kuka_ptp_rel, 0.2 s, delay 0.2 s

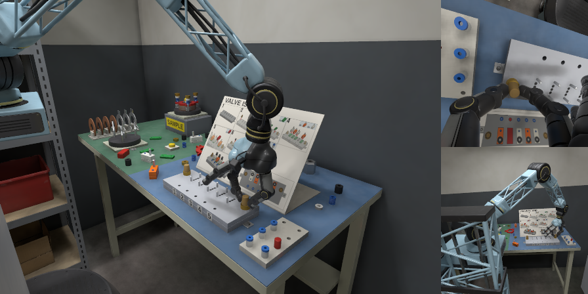R joints 52 54 8 84 -3 50 -151, 572 -523 62, -4 15 -99, -28 95 15, 13, tips 0 -21 175, 30 117 163, 0 15 177, -30 117 163. Torso joints 594. Base. Camera 150 -1007 443, 54 77 -35, 82 -57 0

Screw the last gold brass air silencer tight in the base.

PTP_REL {A1 -1.62, A2 -1.44, A3 -3.51, A4 3.06, A5 7.09, A6 -4.49, A7 17.11}
GRIP(0.2)
SET_index({index_x 0.0, index_y -5.1, index_z 2.8})
SET_ring({ring_x 0.0, ring_y -5.0, ring_z 2.7})
